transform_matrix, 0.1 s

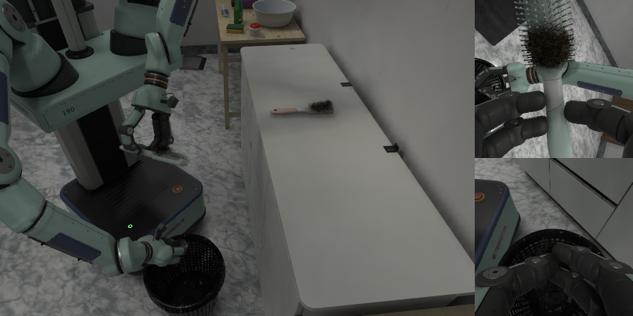R 500 -136 454, -9 65 -75, 99 9 -4, 0, tips 0 -6 177, 15 7 179, -15 4 178. L 445 -136 838, 30 -64 -70, -3 -74 67, 16, tips 0 22 159, 15 -17 159, -15 -17 159. Camera 1016 -445 1394, -46 56 -69, 77 64 0
right matrix: -0.043 0.995 -0.095 0.500 0.751 0.094 0.654 -0.136 0.659 -0.043 -0.751 0.454; gripper: 0.000; thumb: 0.000 -0.006 0.177; index: 0.015 0.007 0.179; middle: -0.015 0.004 0.178
left matrix: 0.954 -0.032 0.299 0.445 0.176 -0.745 -0.644 -0.136 0.243 0.666 -0.705 0.838; gripper: 0.016; thumb: 0.000 0.022 0.159; index: 0.015 -0.017 0.159; middle: -0.015 -0.017 0.159

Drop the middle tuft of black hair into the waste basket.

right matrix: -0.086 0.993 -0.075 0.499 0.762 0.114 0.637 -0.131 0.642 -0.003 -0.767 0.439; thumb: 0.000 0.000 0.173; index: 0.015 0.003 0.176; middle: -0.015 0.001 0.176
left matrix: 0.954 -0.033 0.299 0.445 0.176 -0.745 -0.644 -0.136 0.244 0.667 -0.704 0.838; gripper: 0.001; thumb: 0.000 0.008 0.152; index: 0.015 -0.007 0.154; middle: -0.015 -0.004 0.153
